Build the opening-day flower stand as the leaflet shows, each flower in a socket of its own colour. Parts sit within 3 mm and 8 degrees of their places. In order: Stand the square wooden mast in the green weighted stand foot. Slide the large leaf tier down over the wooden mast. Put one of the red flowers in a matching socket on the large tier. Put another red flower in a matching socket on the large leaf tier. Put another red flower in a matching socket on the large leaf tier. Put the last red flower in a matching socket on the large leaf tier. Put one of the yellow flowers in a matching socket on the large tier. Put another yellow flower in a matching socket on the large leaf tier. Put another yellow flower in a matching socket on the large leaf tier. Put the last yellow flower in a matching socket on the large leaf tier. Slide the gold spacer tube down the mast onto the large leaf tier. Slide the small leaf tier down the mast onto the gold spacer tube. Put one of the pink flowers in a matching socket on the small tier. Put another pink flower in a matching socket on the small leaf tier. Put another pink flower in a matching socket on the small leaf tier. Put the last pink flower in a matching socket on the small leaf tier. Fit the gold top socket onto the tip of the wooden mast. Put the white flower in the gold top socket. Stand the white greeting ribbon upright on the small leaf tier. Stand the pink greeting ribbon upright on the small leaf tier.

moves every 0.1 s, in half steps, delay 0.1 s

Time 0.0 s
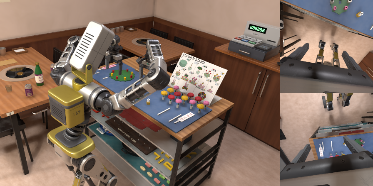C530 R524660570500600500424500565110e528617499 L469679636500600500576500435110e403642658

hold
R500496500 L500494500
R500482500e500482500 L500482500e500482500
R500464500e500464500 L500466500e500464500
R500452500e500454500 L500452500e500454500
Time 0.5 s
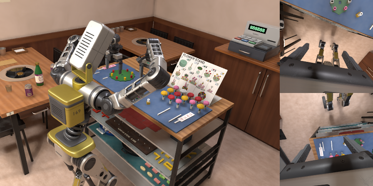C530 R524657570500600500424500565110e528616500 L469676636500600500576500435110e403641658

R500446500e498454500 L500446500e502452498
R500452500e498456500 L500452500e502456500
R500456500e498456500 L500456500e500458500
R500460500e500458500 L500460500e500458500
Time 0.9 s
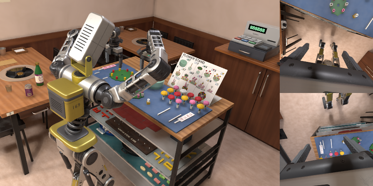C530 R524646570500600500424500565110e527606500 L469666636500600500576500435110e403631658

R500462500e500458500 L500462500e500458500
R500472500e504462499 L500470500e498464502
R500484500e504476499 Le498478502
R500496500
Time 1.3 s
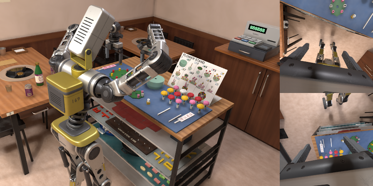C530 R524639570500600500424500565110e527598500 L469658636500600500576500435110e403622658

L500500500
hold
hold
hold
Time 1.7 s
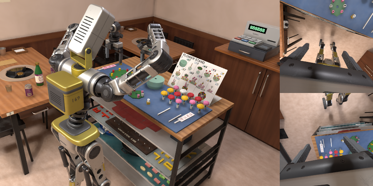C530 R524639570500600500424500565110e528597499 L469658636500600500576500435110e403621658

B500500505
B500500514
B500500526
R498500502 B500500537
L498500500 B500500547
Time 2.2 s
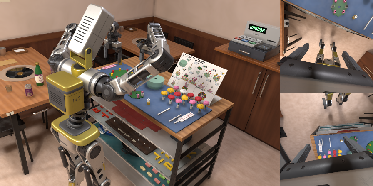C530 R523639574500600500422500562110e529597503 L465658637500600500578500438110e398621657

L498500500 B500500556
L498500500 B500500564
B500500570
R498500502 B500500575
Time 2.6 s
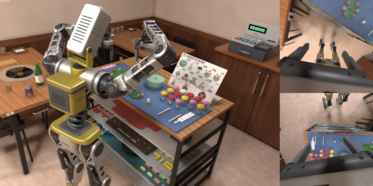C530 R517639589500600500413500549110e534597520 L450658642500600500587500451110e380621651

L498500500 B500500579
B500500581
B500500580
B500500579
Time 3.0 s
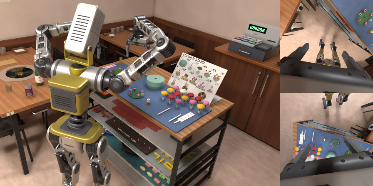C530 R504639609500600500404500528110e537596546 L426658645500600500596500472110e357621638

B500500576
B500500571
B500500564
L502500500 B500500557
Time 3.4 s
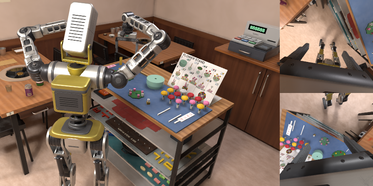C530 R487639625500600500400500506110e534596571 L403658642500600500600500494110e337621620

R502500500 B500500548
B500500538
R502500500 B500500528
L502500502 B500500517
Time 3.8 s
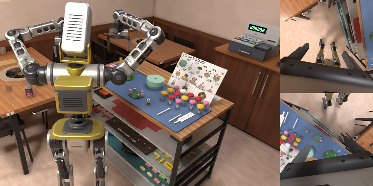C530 R475639633500600500400500491110e528596586 L389658638500600500600500509110e327621606

R503500497 B501500506
B509500500
B521500499
B534500500
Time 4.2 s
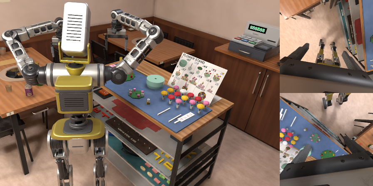C530 R473639634500600500401500488110e527597590 L387658637500600500599500512110e326621604

R498502509 B545500500
B555500500
B561500499
B564500499
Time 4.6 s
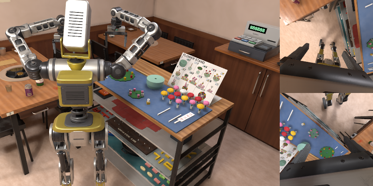C530 R470639652500600500401500488110e525597608 L385658655500600500599500512110e323621622

B564500499
B561500500
B555500500
B547500500
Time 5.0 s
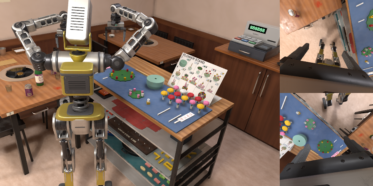C530 R467639680500600500401500488110e522597634 L382658683500600500599500512110e320621649

B536500499
B524500500
B511500500
B502500508
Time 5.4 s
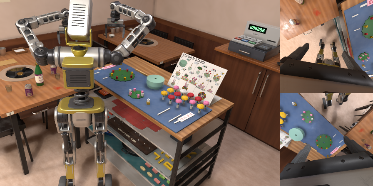C530 R466639696500600500401500488110e520597651 L380659700500600500599500512110e319621665

L501498496 B499500524
R498500498 B499500539
L496500501 B500500543
B501500534
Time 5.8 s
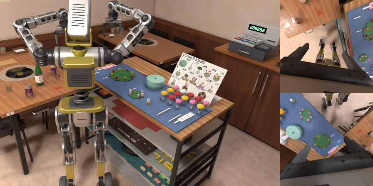C530 R460639699500600500402500482110e517597657 L374658696500600500598500518110e315621659

B501500517
R504500499 L504500501
hold
hold
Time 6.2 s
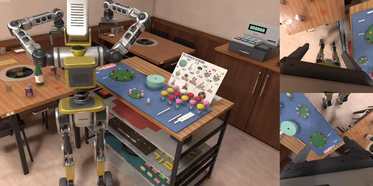C530 R454639701500600500403500476110e514597663 L368658694500600500597500524110e312621653

hold
hold
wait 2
R502500502500504500500
R506504509501510504500
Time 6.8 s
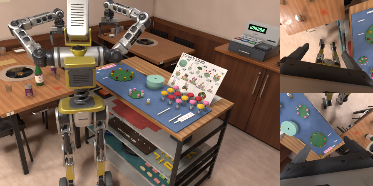C530 R454639701500600500403500476110e514597663 L369658694500600500597500524110e312621653

R514508517502520508500e520520506
R522510526502532510500e530534508
R532516534503544514500e537544508
R540522542504554518500e544552505
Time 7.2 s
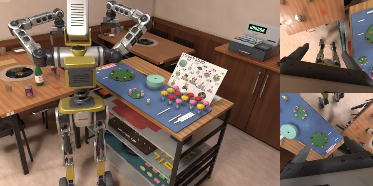C530 R457641705496600501401496490110e518600664 L369658694500600500597500524110e312621653

R547528547502564520500e549562501
R556536549499574523500e551572499
R562544550497582523500e552582495
R570552550495588526500e550588487
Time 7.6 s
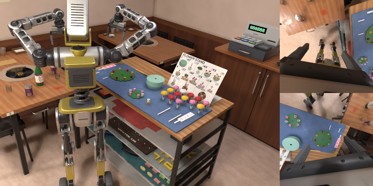C530 R467647714483598507408482536110e528614665 L369658694500600500597500524110e312621653

R576560547492592526500e547594479
R582568539488594527500e541596472
R585574532486596528500e535594464
R583578525485596526500
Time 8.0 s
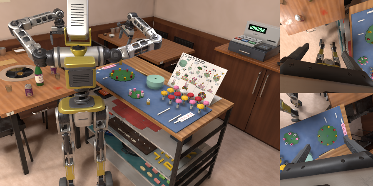C530 R483659724472595516455472585110e538633661 L369658694500600500597500524110e312621653

R581582515483592524500
R577580505483586524500e514586454
R573578498482580522500e508572453
R566570492484572518500e504558454
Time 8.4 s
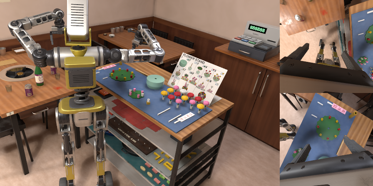C530 R500676728468591526524481595110e542653651 L369658694500600500597500524110e312621653

R555560490487560515500
R543550489488548511500
R532538489490536508500
R521526491495522505500
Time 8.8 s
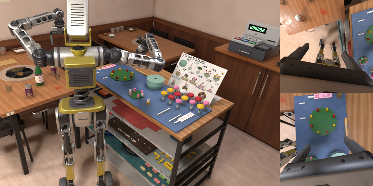C530 R512689726470590530566496575110e543664642 L369658694500600500597500524110e312621653

R509512496498510502500
hold
hold
hold
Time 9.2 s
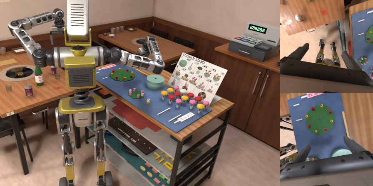C530 R515693725471590531573500568110e542666640 L369658694500600500597500524110e312621653

hold
B500500499
B500500495
B500500491
B500500486
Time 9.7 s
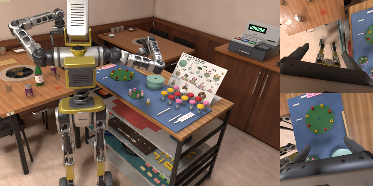C530 R516693724471590531574500568110e543666639 L369658694500600500597500523110e312621654

B500500481
B500500476
R502500500 B500500472
B500500468
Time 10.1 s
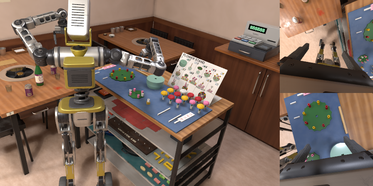C530 R523693718473590533578500563110e544666633 L375658697500600500599500517110e315621659

B500500463
L502500500 B500500459
B500500455
B500500451
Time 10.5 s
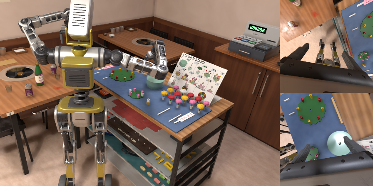C530 R535693705477590536584500554110e546666619 L386658702500600500600500506110e321621670

B500500446
R502500498 B500500443
R502500498500502500500 B500500440
L500500502 B500500436
